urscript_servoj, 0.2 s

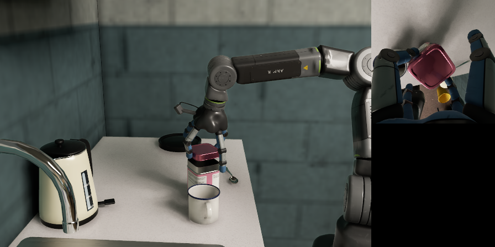R joints -96 -25 -76 104 141 -74 -33, 472 -17 153, 26 -14 -96, -48 -88 0, 81, tips 0 -49 146, 91 0 145, 0 48 146, -91 0 145. Camera 65 935 555, 42 -86 -29, -90 -44 0
servoj([-1.6817, -0.4323, -1.3185, 1.8159, 2.4692, -1.2843, -0.5810])
rq_move(118)
set_thumb([0.000, -0.049, 0.146])
set_index([0.091, 0.000, 0.145])
set_middle([0.000, 0.048, 0.146])
set_ring([-0.091, 0.000, 0.145])

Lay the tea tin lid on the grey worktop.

servoj([-1.7153, -0.4345, -1.3621, 1.7752, 2.4799, -1.3061, -0.5975])
rq_move(143)
set_thumb([0.000, -0.026, 0.140])
set_index([0.090, 0.000, 0.146])
set_middle([-0.001, 0.016, 0.137])
set_ring([-0.090, 0.000, 0.145])
